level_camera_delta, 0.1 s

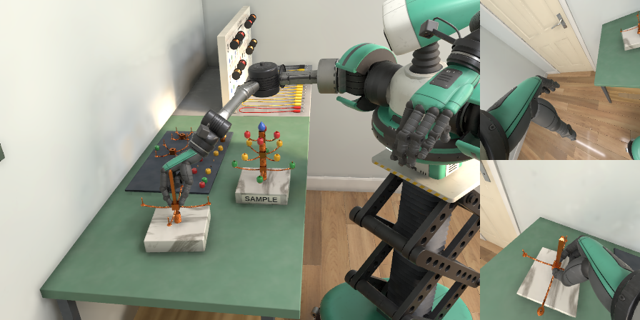R -198 612 942, -3 87 -48, -100 -1 5, 5, tips 15 34 124, 15 62 125, 7 45 63, -10 43 56, -22 41 51. L 291 350 673, 0 100 0, 86 0 51, 96, tips 15 12 123, 21 -106 124, 4 -106 125, -13 -107 122, -28 -104 102. Base. Camera 1537, -3 47 88, 100 6 0

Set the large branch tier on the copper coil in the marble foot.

R500510500500500500495t502505499i501493498m500500500r500500500l500500500 L500500500 B500500500
